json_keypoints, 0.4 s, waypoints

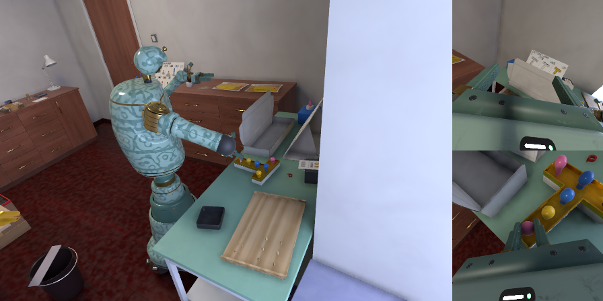R 448 -120 69, 70 2 -72, 4 -100 0, 25. L 462 409 397, 90 -44 -7, -44 -90 7, 110. Base. Camera 81 -1339 882, 20 83 -52, 95 -30 -13
{"right": {"points": [364.4, -123.0, 155.3, 447.0, -97.4, 69.1, 448.7, -142.9, 69.3]}, "left": {"points": [354.7, 462.0, 405.0, 433.8, 350.8, 401.4, 490.4, 467.5, 391.7]}, "base": [0.0, 0.0, 0.000]}

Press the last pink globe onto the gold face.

{"right": {"points": [364.2, -122.9, 149.8, 447.3, -109.7, 63.6, 448.1, -130.0, 63.7]}, "left": {"points": [354.8, 462.0, 405.0, 433.9, 350.9, 401.3, 490.5, 467.5, 391.6]}, "base": [0.0, -0.1, 0.000]}
